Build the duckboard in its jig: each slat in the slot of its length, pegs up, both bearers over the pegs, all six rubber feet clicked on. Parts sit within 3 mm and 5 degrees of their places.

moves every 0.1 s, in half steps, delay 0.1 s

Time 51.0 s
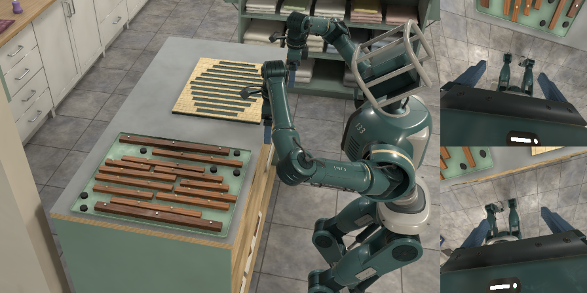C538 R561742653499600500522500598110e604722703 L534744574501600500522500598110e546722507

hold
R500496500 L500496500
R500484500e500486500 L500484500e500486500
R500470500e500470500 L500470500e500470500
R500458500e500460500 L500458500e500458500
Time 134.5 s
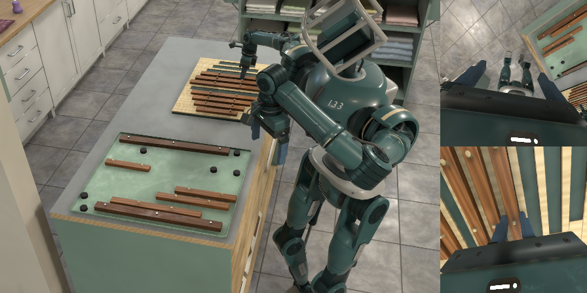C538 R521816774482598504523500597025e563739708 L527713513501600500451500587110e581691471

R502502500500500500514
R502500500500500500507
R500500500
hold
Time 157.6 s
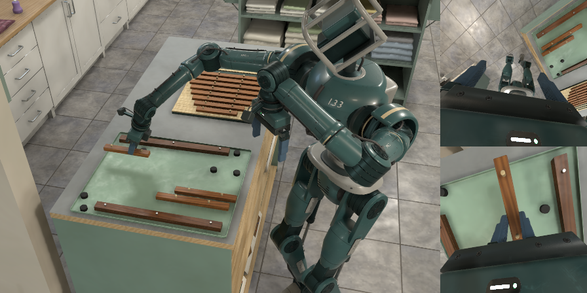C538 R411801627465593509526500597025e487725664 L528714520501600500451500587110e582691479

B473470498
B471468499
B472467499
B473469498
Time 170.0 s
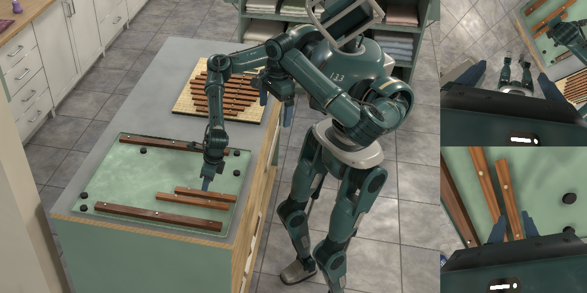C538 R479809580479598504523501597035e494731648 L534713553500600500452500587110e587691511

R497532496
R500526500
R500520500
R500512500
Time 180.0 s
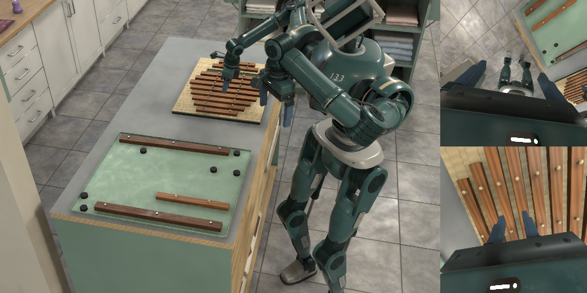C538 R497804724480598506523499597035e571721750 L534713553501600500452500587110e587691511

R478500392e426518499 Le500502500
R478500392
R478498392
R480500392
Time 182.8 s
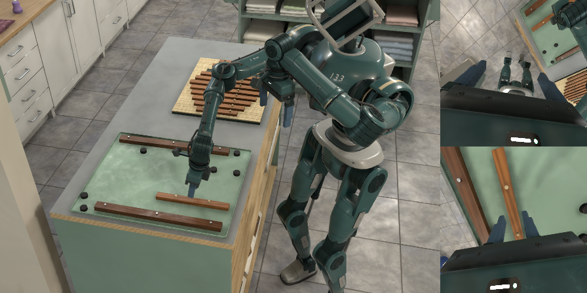C538 R468807572479598505524500597035e499733638 L534713553501600500452500587110e587691511

hold
hold
hold
R496512499
R494526499
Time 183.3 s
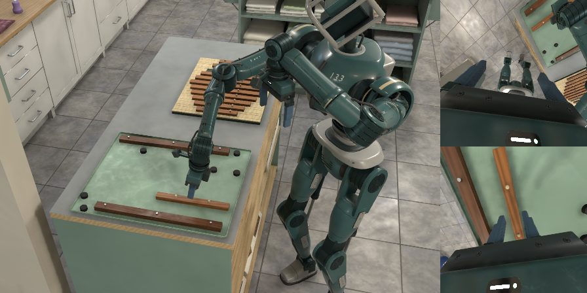C538 R468808572479598504524501597035e499733638 L534713553501600500452500587110e587691511

R496534499
R498534500
R500528500
R500520500
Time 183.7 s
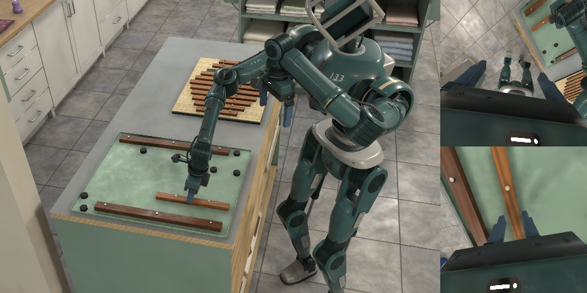C538 R467815572479598504524501597035e501738636 L534713553501600500452500587110e587691511

R500510500
R500504500
R500502500
R500502500500500500465
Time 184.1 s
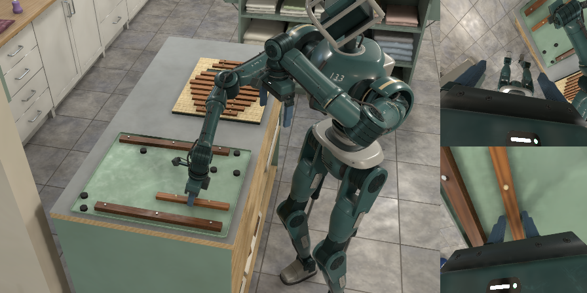C538 R467817572479598504524501597035e501739636 L534713553501600500452500587110e587691511

R500500500
hold
hold
hold
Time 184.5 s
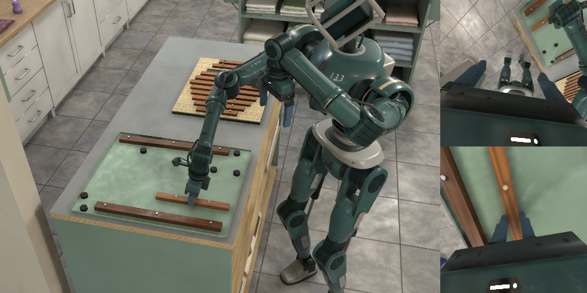C538 R467817572479598504524501597025e501739636 L534713553501600500452500587110e587691511

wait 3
R500476500
R501452506
R505440534e470454551
R513446567e461450577
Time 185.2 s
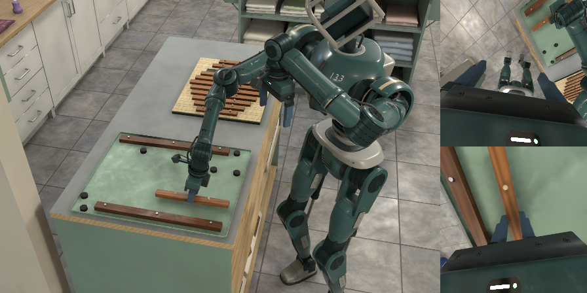C538 R467810573479598504523501597025e497733641 L534713553501600500452500587110e587692511

R518464590e464460595
R521482602
R522494608
R522500608
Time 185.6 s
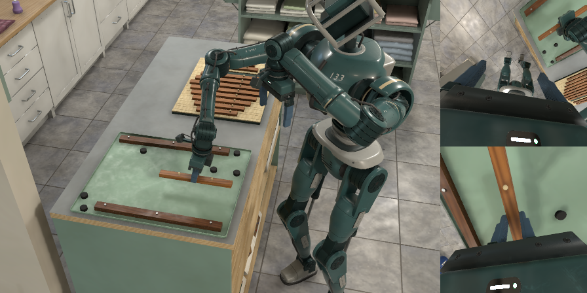C538 R471803592479598504523501597025e491727664 L534713553500600500452500587110e587691511

R522500608
R521500606e505488597
R521500606e512482602
R522502608
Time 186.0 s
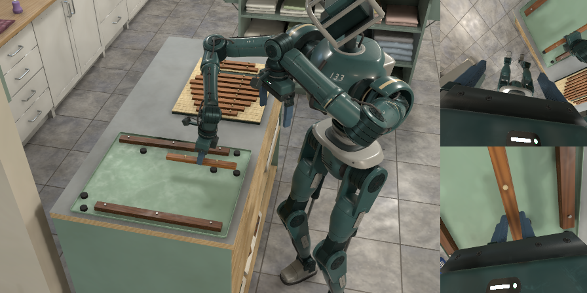C538 R475803615479598504523501597025e491724686 L534713553501600500452500587110e587691511

R521500606
R521500606
R521500606
R521500604
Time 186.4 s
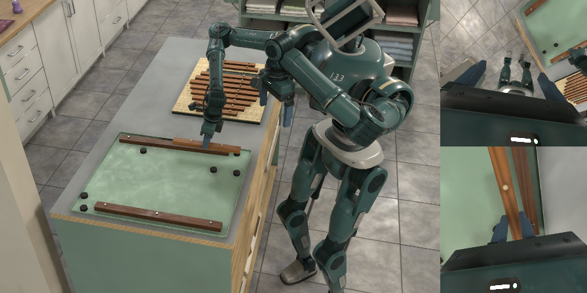C538 R480804639479598504523501597025e499723709 L534713553501600500452500587110e587691511

R521500606
R521500606
R521500604
R521500604
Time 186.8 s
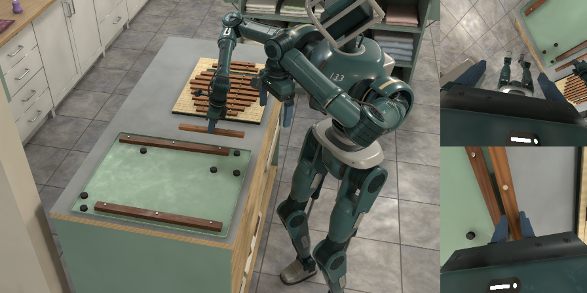C538 R484804662479598504523501597025e516724730 L534713553501600500452500587110e587691511

R519500604
R521500604
R521500604e612508551
R519498602e612510541
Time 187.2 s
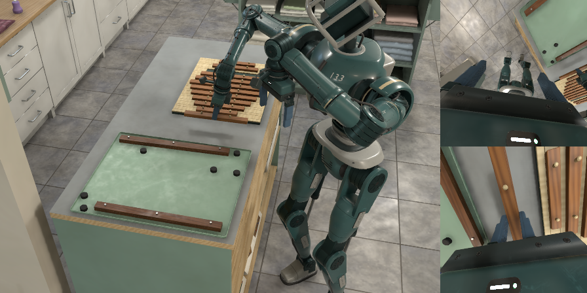C538 R489804685479598504523501597025e539724744 L534713553501600500451500587110e587692511

R519500604e610504531
R521500606e604498520
R521500604
R521500604
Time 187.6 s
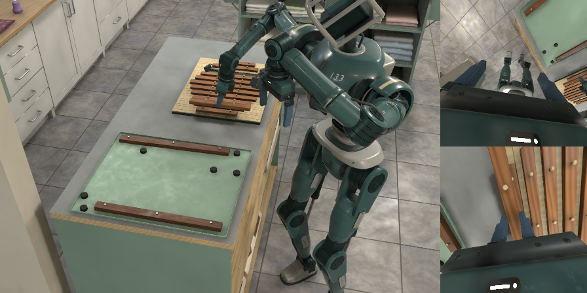C538 R493804708479598504523501597025e562724750 L534713553501600500452500587110e587691511

R519500604
R519498604e565492497
R519498606e555496497
R519500604e544496495
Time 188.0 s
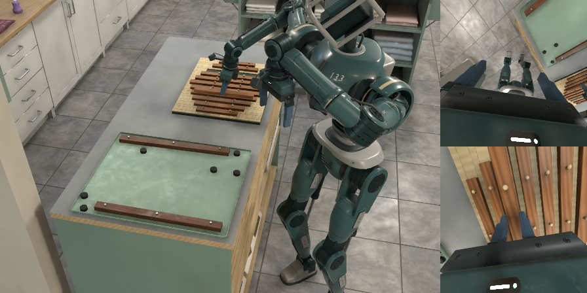C538 R497804731479598505524500597025e576722749 L534714553501600500451500587110e587692511

R521500604e534498495
R521500604e528502496
R519500606500500500500e518504496
R519498604e510506498
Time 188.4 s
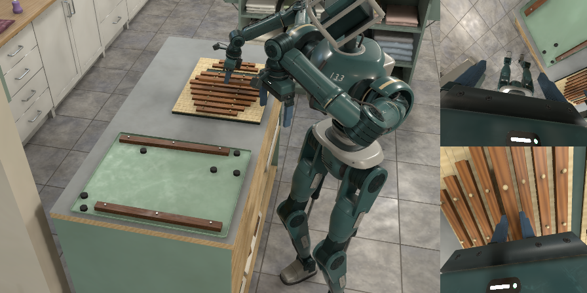C538 R502804754480598505524500597025e583722748 L534714553501600500451500587110e587692511

R519498606e502508500
R519502604e494514501
R518510598e486524503
R518518588
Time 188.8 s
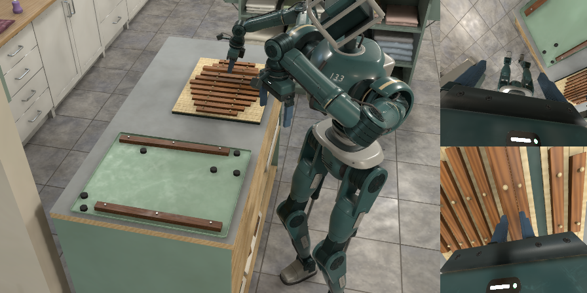C538 R506804777480598504524501597025e582726748 L534713553500600500452500587110e587692511

R512526561
R506532529
R502522510
hold
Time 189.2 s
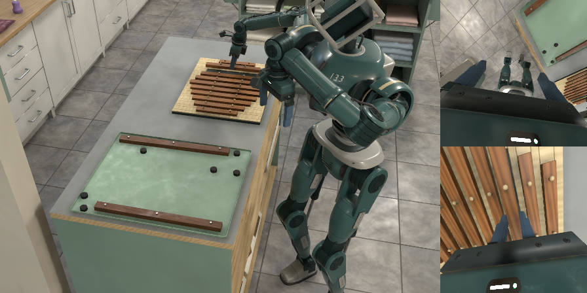C538 R509810788480598505524500597025e579730749 L534713553500600500452500587110e587692511

hold
hold
hold
R504512501511500494500
R511524502520500490500
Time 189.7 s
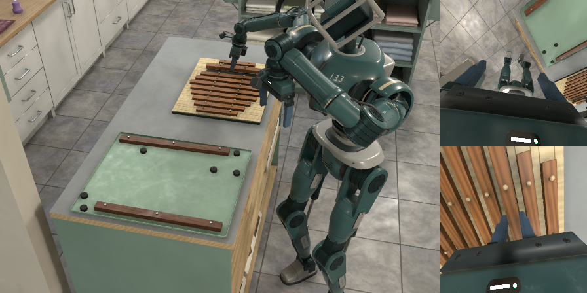C538 R509811788480598506524499597025e579729749 L534713553501600500452500587110e587692511

R508522498517498493500
R504514499507500496500
R496506501
R490504502
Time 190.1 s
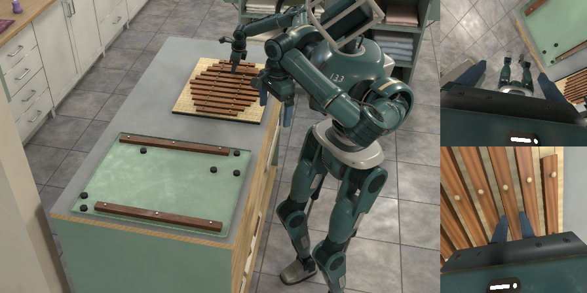C538 R510815788484597516523488597025e578728749 L534713553501600500452500587110e587692511

R490506502500500500500
R496506501500500502500
R497504495
R498506488497500505500
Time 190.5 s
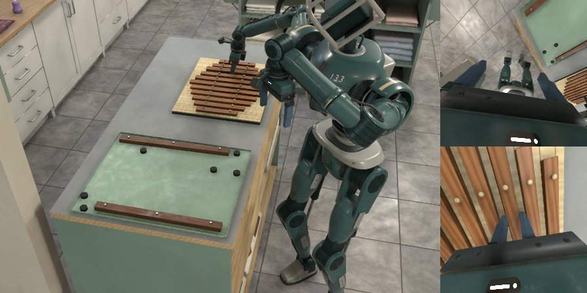C538 R509815788484597516523488596025e577728749 L535713553500600500452500587110e587692511

R503506493487500507500
R504506499479500506500
R504506501485500505500
R504504499
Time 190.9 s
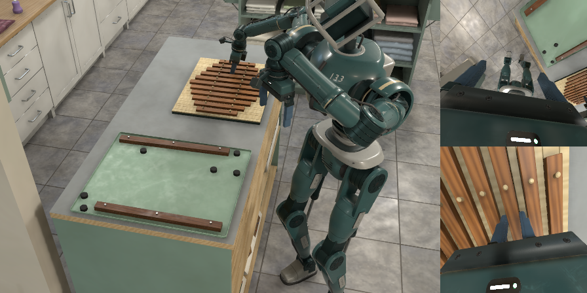C538 R509816788480598507523498597025e578731749 L534713553501600500452500587110e587692511

hold
hold
R500502500500500500514
R498500500500500500507
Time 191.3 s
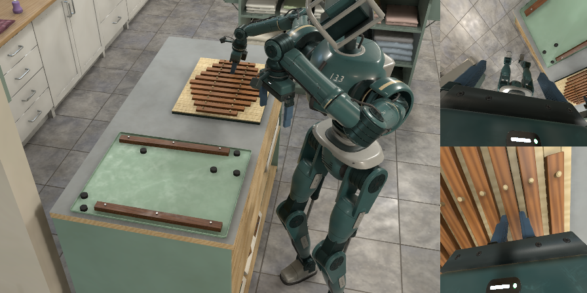C538 R509816788480598506523498597025e578731749 L534713553501600500451500587110e587692511

hold
hold
hold
hold
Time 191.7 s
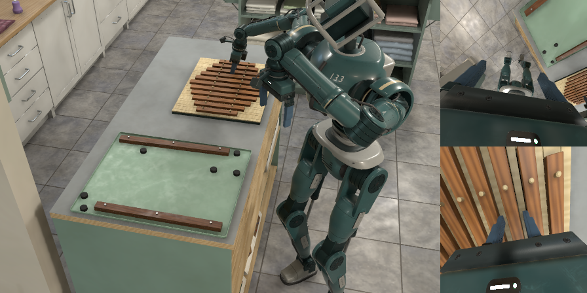C538 R509816788480598506524498597034e578731749 L534713553501600500452500587110e587692511

R500498500
hold
hold
hold
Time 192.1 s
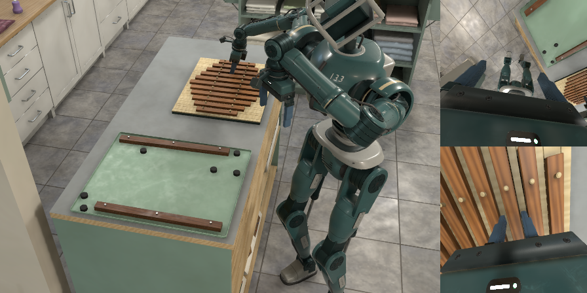C538 R509816788480598506523498597032e578731749 L534713553501600500452500587110e587692511

R500478498
R496456491500500500507
R485450464
R470458435
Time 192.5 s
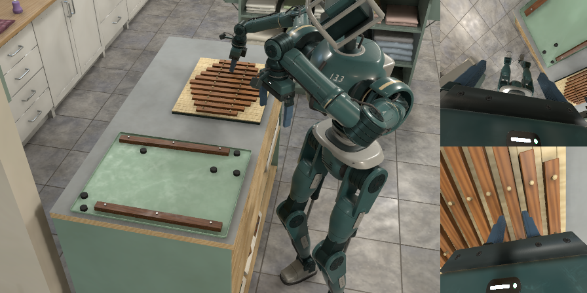C538 R507808784480598507524498597039e580727749 L534713553501600500452500587110e587692511

R460474414
R457490407500498498500
R454498403e476492505
R454500403e473498506
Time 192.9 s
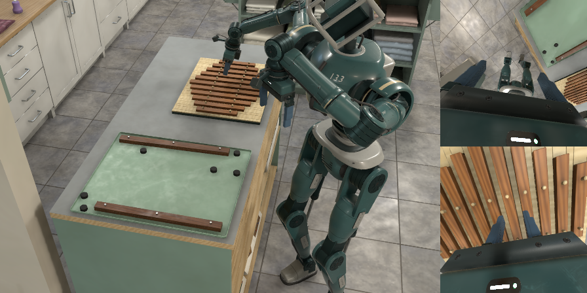C538 R498805765480598507523498597039e577722749 L534713553501600500451500587110e587692511

R456500403498500500500e464498505
R456502403e458498504
R456502405e451504500
R456502403e443506499
